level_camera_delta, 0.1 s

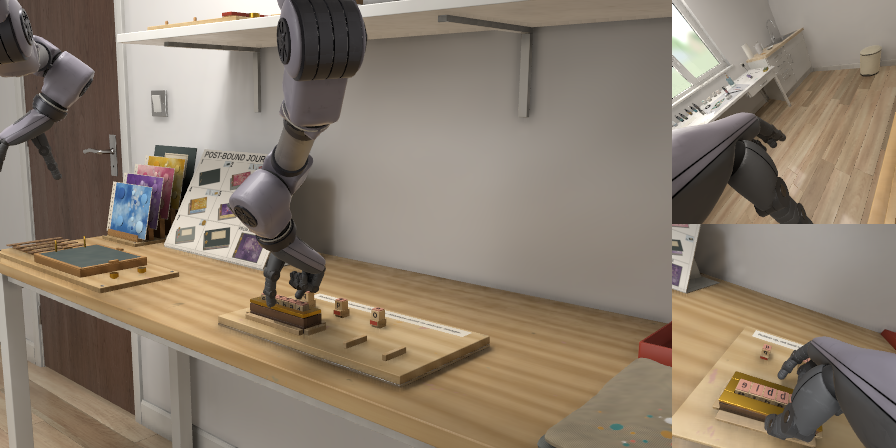R -84 338 1205, -21 95 22, 79 3 61, 31, tips 15 15 125, 23 77 126, 5 44 70, -11 41 63, -27 39 56. L -620 149 1422, -2 99 16, 96 -2 27, 96, tips 15 12 123, 26 -105 124, 5 -106 125, -16 -106 122, -40 -102 103. Camera 406, 0 17 99, 100 0 0

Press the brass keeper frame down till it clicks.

R499499500500500500499t500499500i500500500m500500504r500499503l500499504 L500500500
